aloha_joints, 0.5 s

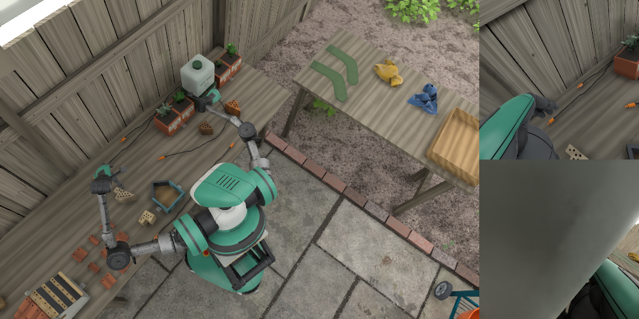R joints 110 28 -109 50 -137 78 -72, 772 -394 31, 28 -29 -92, 27 -89 36, 1, tips 15 36 105, 18 58 110, 6 46 62, -10 44 56, -22 42 51. L joints 112 75 -47 102 95 -99 33, 489 336 307, -1 -23 -97, -100 1 1, 96, tips 15 12 123, 21 -106 124, 4 -106 125, -13 -107 122, -28 -104 102. Torso joints 123. Base. Camera -208 286 1678, 29 -31 -91, -59 -80 8
[1.955, 1.309, -0.819, 1.785, 1.652, -1.722, 0.582, 1.00, 0.015, 0.012, 0.123, 0.021, -0.106, 0.124, 0.004, -0.106, 0.125, -0.013, -0.107, 0.122, -0.028, -0.104, 0.102, 1.919, 0.493, -1.902, 0.879, -2.394, 1.369, -1.252, 0.01, 0.015, 0.036, 0.105, 0.018, 0.058, 0.110, 0.006, 0.046, 0.062, -0.010, 0.044, 0.056, -0.022, 0.042, 0.051, 0.123, 0.000, 0.000, 0.000]

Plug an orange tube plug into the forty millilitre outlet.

[1.954, 1.307, -0.821, 1.781, 1.650, -1.720, 0.580, 1.00, 0.015, 0.012, 0.123, 0.021, -0.106, 0.124, 0.004, -0.106, 0.125, -0.013, -0.107, 0.122, -0.028, -0.104, 0.102, 1.918, 0.475, -1.898, 0.850, -2.390, 1.361, -1.266, 0.00, 0.023, 0.062, 0.089, 0.026, 0.029, 0.082, 0.006, 0.046, 0.062, -0.010, 0.044, 0.056, -0.022, 0.042, 0.051, 0.123, 0.000, 0.000, 0.000]
